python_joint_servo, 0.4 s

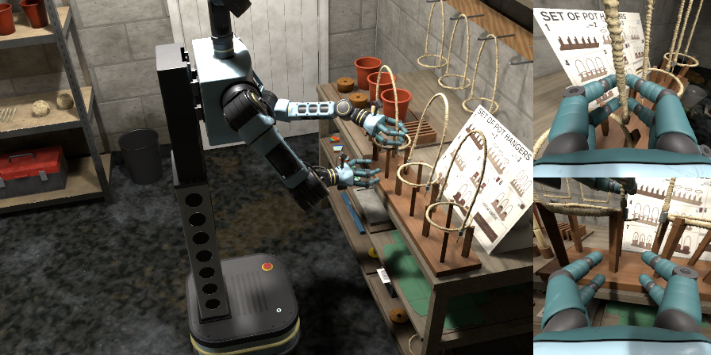R joints 36 31 -97 93 -57 -73 -158, 502 -84 819, 99 9 -8, 10 -99 10, 50, tips 19 -33 131, 19 33 131, -19 33 131, -19 -33 131. L joints 21 3 -30 82 56 -26 50, 604 -73 931, 66 -73 -19, -74 -68 5, 4, tips 19 10 129, 19 -10 128, -19 -9 127, -19 12 129. Torso joints 713. Base. Camera -63 -1539 1931, 11 80 -59, 98 -18 -7
right.servo_j([0.622, 0.548, -1.690, 1.615, -1.003, -1.266, -2.765])
right.gripper.move(0.050)
right.move_thumb(0.019, -0.033, 0.131)
right.move_index(0.019, 0.033, 0.131)
right.move_middle(-0.019, 0.033, 0.131)
right.move_ring(-0.019, -0.033, 0.131)
left.servo_j([0.364, 0.050, -0.531, 1.435, 0.972, -0.462, 0.871])
left.gripper.move(0.004)
left.move_thumb(0.019, 0.010, 0.129)
left.move_index(0.019, -0.010, 0.128)
left.move_middle(-0.019, -0.009, 0.127)
left.move_ring(-0.019, 0.012, 0.129)
torso.move(0.713)
base.move(0.000, 0.000, 0.000)

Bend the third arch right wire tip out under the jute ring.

right.servo_j([0.622, 0.547, -1.690, 1.614, -1.002, -1.266, -2.766])
right.move_thumb(0.019, -0.032, 0.131)
right.move_index(0.019, 0.034, 0.131)
left.servo_j([0.364, 0.051, -0.532, 1.435, 0.974, -0.462, 0.870])
left.gripper.move(0.000)
left.move_thumb(0.019, -0.013, 0.116)
left.move_index(0.019, 0.022, 0.106)
left.move_middle(-0.019, 0.022, 0.105)
left.move_ring(-0.019, -0.021, 0.106)
